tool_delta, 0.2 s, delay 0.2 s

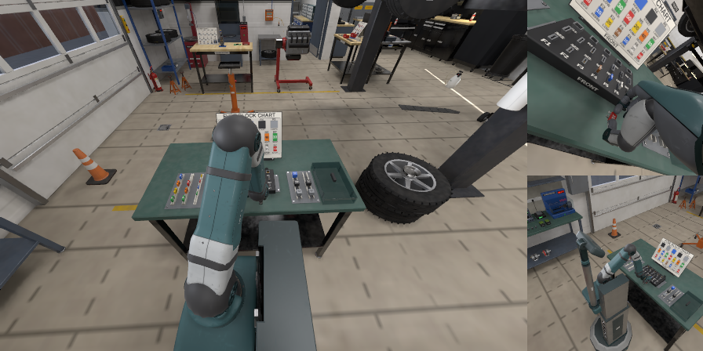R -5 762 547, 5 100 -1, 20 0 98, 6, tips 18 32 107, 18 61 108, 6 44 66. Base. Head -90 47. Camera 817, 0 73 69, 100 0 0

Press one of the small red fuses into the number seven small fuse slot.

R502498547501505507496t500502499i501497499m500500500 B500500500
